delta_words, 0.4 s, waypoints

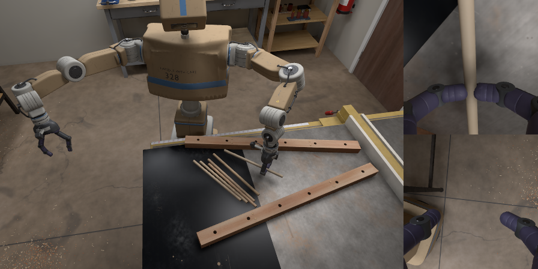R -621 841 661, 14 96 -26, -97 9 -21, 65, tips 0 -41 146, 0 41 147. L 267 955 626, 5 100 -7, 55 3 83, 4, tips 0 11 128, 0 -10 129. Base. Camera 987, -1 75 66, 100 2 0

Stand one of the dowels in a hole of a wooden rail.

R right 0 open 1t500500500i500500500 L right 20 up 52 near 57 tipnear 6 ccw 18 tipleft 20 close 4t500484489i500526480 B500500500
